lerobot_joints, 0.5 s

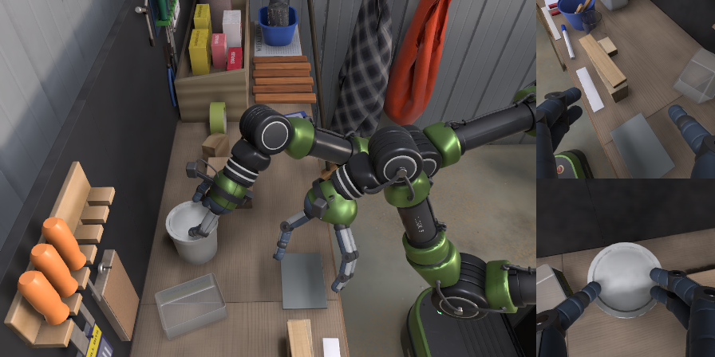R joints -14 71 51 22 -79 101, 878 -20 128, 57 -16 -81, -13 -99 10, 56, tips 0 -37 146, 12 36 146, -12 36 147. L joints -23 49 105 -23 -104 135, 672 122 156, 33 59 -74, 82 -57 -9, 100, tips 0 59 145, 12 -58 147, -12 -58 147. Torso joints 351. Camera 747 500 779, -1 -69 -73, -100 2 -1
{"right_j1.pos": -14.2, "right_j2.pos": 70.7, "right_j3.pos": 50.6, "right_j4.pos": 22.0, "right_j5.pos": -79.4, "right_j6.pos": 101.3, "right_grip.pos": 45, "right_thumb_x.pos": 0.0, "right_thumb_y.pos": -37.4, "right_thumb_z.pos": 146.0, "right_index_x.pos": 11.5, "right_index_y.pos": 35.9, "right_index_z.pos": 146.5, "right_middle_x.pos": -11.5, "right_middle_y.pos": 35.7, "right_middle_z.pos": 146.5, "left_j1.pos": -22.6, "left_j2.pos": 48.6, "left_j3.pos": 104.5, "left_j4.pos": -22.9, "left_j5.pos": -104.1, "left_j6.pos": 134.7, "left_grip.pos": 79, "left_thumb_x.pos": 0.0, "left_thumb_y.pos": 59.0, "left_thumb_z.pos": 145.5, "left_index_x.pos": 11.5, "left_index_y.pos": -58.2, "left_index_z.pos": 146.7, "left_middle_x.pos": -11.5, "left_middle_y.pos": -58.2, "left_middle_z.pos": 146.7, "t1.pos": 351.0}

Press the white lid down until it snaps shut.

{"right_j1.pos": -14.4, "right_j2.pos": 69.0, "right_j3.pos": 51.6, "right_j4.pos": 22.4, "right_j5.pos": -80.1, "right_j6.pos": 102.1, "right_grip.pos": 45, "right_thumb_x.pos": 0.0, "right_thumb_y.pos": -37.1, "right_thumb_z.pos": 146.0, "right_index_x.pos": 11.5, "right_index_y.pos": 35.7, "right_index_z.pos": 146.6, "right_middle_x.pos": -11.5, "right_middle_y.pos": 35.7, "right_middle_z.pos": 146.6, "left_j1.pos": -22.5, "left_j2.pos": 48.6, "left_j3.pos": 104.1, "left_j4.pos": -22.8, "left_j5.pos": -103.9, "left_j6.pos": 134.8, "left_grip.pos": 80, "left_thumb_x.pos": 0.0, "left_thumb_y.pos": 58.6, "left_thumb_z.pos": 145.4, "left_index_x.pos": 11.5, "left_index_y.pos": -58.3, "left_index_z.pos": 146.7, "left_middle_x.pos": -11.5, "left_middle_y.pos": -58.3, "left_middle_z.pos": 146.7, "t1.pos": 350.8}
